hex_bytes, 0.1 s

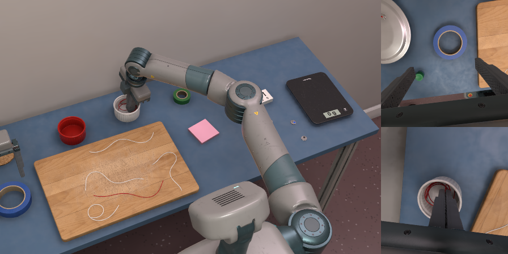R -107 1428 1251, -13 98 16, 51 20 -84, 1. L -442 1293 847, 0 100 0, 90 0 44, 128. Camera 1463, 5 77 63, 100 -7 0

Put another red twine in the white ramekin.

7D07D7813800800800FA0800800800800800800000
